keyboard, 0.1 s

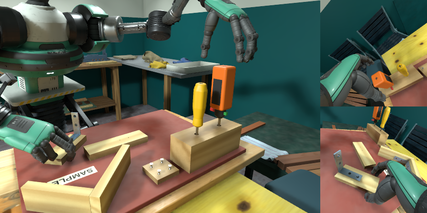R -255 282 446, 14 93 35, 98 -9 -15, 58, tips 15 10 124, 24 83 126, 7 83 125, -10 40 66, -22 39 59. L 147 47 506, 0 100 -2, -60 2 80, 94, tips 15 8 124, 21 -98 126, 4 -102 125, -13 -102 121, -28 -97 106. Base. Camera 312, 0 33 94, 100 0 0

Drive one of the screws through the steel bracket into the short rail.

L> f13 x23 thumb 0 -4 0 index 0 3 0 middle 0 3 0 ring 0 4 0 little 0 4 0
